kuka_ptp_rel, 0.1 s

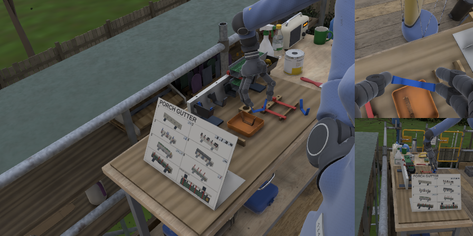R joints 26 129 -61 106 -68 50 51, 212 -792 210, -13 43 -89, 91 42 7, 75, tips 0 -49 176, 15 47 178, -15 49 178. Torso joints 690. Base. Camera 348 389 1050, 15 -78 -61, -99 -9 -13

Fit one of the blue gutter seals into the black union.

PTP_REL {A1 0.61, A2 -0.74, A3 -0.04, A4 -2.47, A5 -0.62, A6 0.99, A7 2.30}
GRIP(73.0)
